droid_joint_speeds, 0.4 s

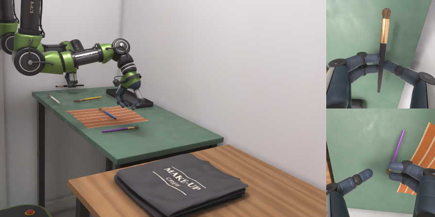R joints 9 -11 115 -36 -85 -117, 402 -339 113, 0 0 -100, -26 97 0, 28, tips 0 -23 129, 12 22 131, -12 22 131. L joints 6 -4 94 -40 -85 -98, 437 329 35, -1 0 -100, 5 100 0, 5, tips 0 13 127, 12 -10 130, -12 -9 130. Torso joints 747. Base. Camera -342 -1498 534, 60 75 -28, 80 -60 10

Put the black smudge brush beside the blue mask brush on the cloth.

[0.00, 0.00, 0.00, 0.00, 0.00, 0.00, 0.78, 0.000, 0.000, 0.000, 0.000, 0.000, 0.000, 0.000, 0.000, 0.000, -0.56, 0.01, 0.11, 0.19, -0.04, -0.42, 1.00, 0.000, 0.000, 0.000, 0.000, 0.000, 0.000, 0.000, 0.000, 0.000, 0.000, 0.000, 0.000, 0.000]
